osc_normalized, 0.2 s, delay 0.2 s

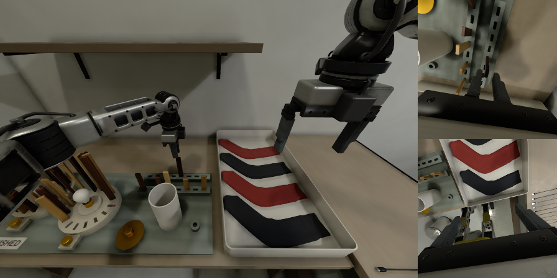R 353 -197 375, 0 0 -100, 0 -100 0, 110. L 550 142 179, 0 0 -100, 100 1 0, 22. Base. Camera 128 2 548, 82 2 -58, 2 -100 0

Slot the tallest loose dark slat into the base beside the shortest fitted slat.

[0.000, 0.000, 0.000, 0.000, 0.000, 0.000, -1.00, 0.001, 0.000, -0.084, 0.000, 0.000, 0.000, 0.60, 0.000, 0.000, 0.000]
